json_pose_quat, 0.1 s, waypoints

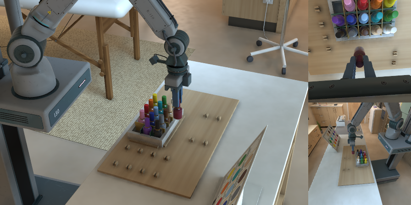R 546 108 161, 1 0 -100, 10 100 0, 17. Base. Camera 897 -1148 1043, -27 78 -56, 95 31 -3
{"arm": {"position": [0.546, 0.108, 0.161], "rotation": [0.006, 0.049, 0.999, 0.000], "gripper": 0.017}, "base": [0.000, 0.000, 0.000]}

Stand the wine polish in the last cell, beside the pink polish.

{"arm": {"position": [0.477, 0.086, 0.195], "rotation": [0.004, 0.050, 0.999, 0.002], "gripper": 0.000}}
